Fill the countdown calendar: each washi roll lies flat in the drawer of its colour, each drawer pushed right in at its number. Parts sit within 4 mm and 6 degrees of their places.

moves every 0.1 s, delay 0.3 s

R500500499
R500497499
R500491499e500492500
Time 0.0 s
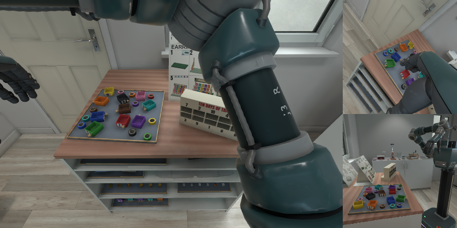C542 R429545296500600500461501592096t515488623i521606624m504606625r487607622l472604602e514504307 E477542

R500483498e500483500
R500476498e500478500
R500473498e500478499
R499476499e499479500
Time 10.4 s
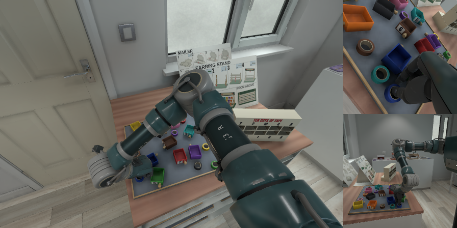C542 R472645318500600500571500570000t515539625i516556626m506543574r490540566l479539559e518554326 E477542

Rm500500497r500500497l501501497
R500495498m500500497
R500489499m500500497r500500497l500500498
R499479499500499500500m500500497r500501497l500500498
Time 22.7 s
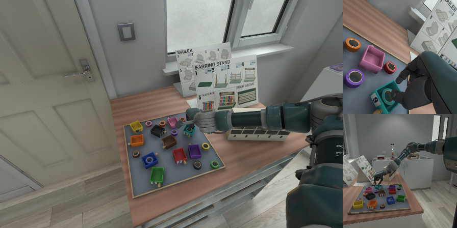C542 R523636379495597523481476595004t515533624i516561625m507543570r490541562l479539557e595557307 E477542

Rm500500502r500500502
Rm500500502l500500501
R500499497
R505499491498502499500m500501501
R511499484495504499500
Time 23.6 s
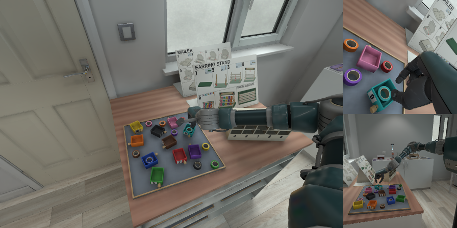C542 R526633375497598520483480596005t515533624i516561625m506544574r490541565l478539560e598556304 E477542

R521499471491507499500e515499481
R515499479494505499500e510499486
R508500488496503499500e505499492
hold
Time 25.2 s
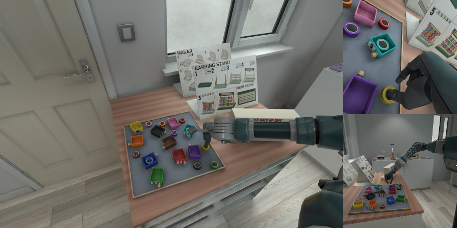C542 R541641356501600499500501600005t515533624i516561625m506544574r490541565l478539560e607557294 E477542

Rt500504500i500495500
Rt500504500i501495500
Rt500501499i500497499
Rt501505498i501493497m500500499r500500499l501501499
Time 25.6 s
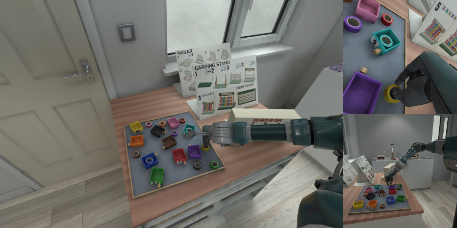C542 R541645356501600499500501600000t515537624i516556626m506544574r490541565l478539560e606558295 E477542

Rt501510496i502490495m500500497r500500497l501500497
Rt501512496i502490496l501500497
Rm500500497r500500497
Rm500500497r500500497l501500497
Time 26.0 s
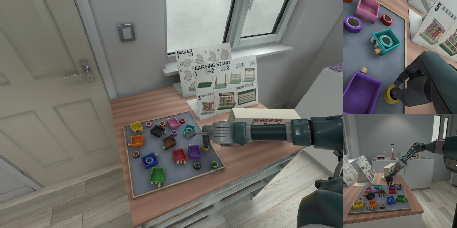C542 R541645356501600499500501600000t515538624i516554625m506544574r490541565l479539559e606558295 E477542

R499496499i501489496m500500497
R499490499m500500497r500500497l500500498
R500481499t502510497i502489496m500500497l500500498
R498474499m500500497r500501497
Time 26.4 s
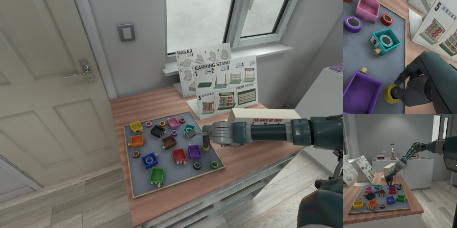C542 R541645356501600499500501600000t515539624i517554625m506544569r490541561l479539555e606558295 E477542

R488476502501501500500
R476482506502501500500m500500497l500501499e488494517
R463491512503501500500e475494529
R454496515504501500500m500501498r499501499l500501499e465496538
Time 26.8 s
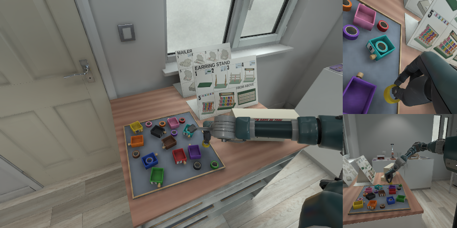C542 R540637356500600499500501600000t515539624i517554625m506544566r491541558l479539553e607557293 E477542

R449499515504502500500e459497540
R449499515505502500500
R449499515505501500500r500501499l500501499
R449499515505501500500
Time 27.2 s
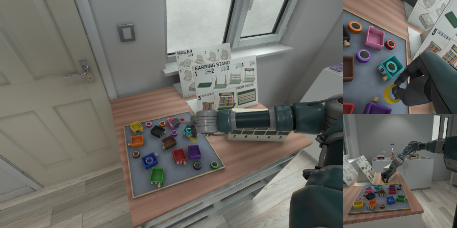C542 R524634361500600504502496600000t515539624i517554625m506545563r490542557l479540552e598555304 E477542

R449500514504502500500
R450499515504502500500
R450500515504502499500
R449499515505501500500e447503516
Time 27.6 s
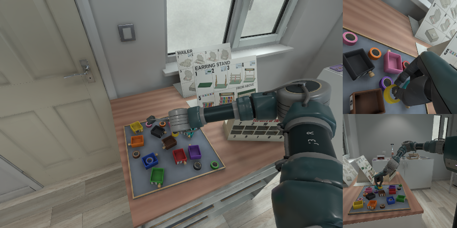C542 R503634368501599510504490599000t515539624i517554625m506545563r490543556l478541551e579555318 E477542

R449499515505501500500
R450499515505502500500
R450499515505502500500
R451500514504501500500
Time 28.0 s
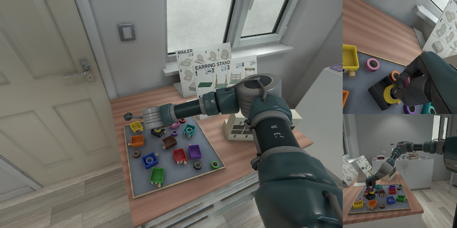C542 R482633375501599516506484599000t515539624i517554625m506545563r490543556l478541551e558556326 E477542

R459499512504501499500
R469499508503501500500
R484499504
R495499501
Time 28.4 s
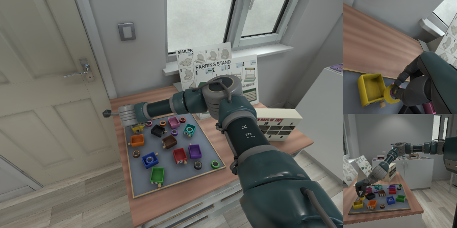C542 R462633382502598521509479597000t515539624i517554625m506545563r490543556l478541551e537559329 E477542

R500499499501500500500
hold
hold
R500504499
